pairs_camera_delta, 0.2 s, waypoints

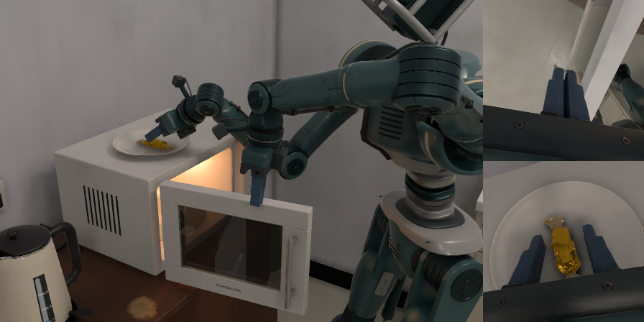R -214 -70 1347, -67 34 66, 57 -32 75, 46. L 30 74 1031, -9 90 42, 34 -37 87, 3. Camera 712, 0 -92 -38

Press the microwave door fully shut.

R: position x=+33 y=-20 z=+3 rotation rx=-0.3 ry=-0.1 rz=-0.4 grip=+12 | L: position x=+1 y=+19 z=+10 rotation rx=+0.0 ry=-0.8 rz=-0.3 grip=+4
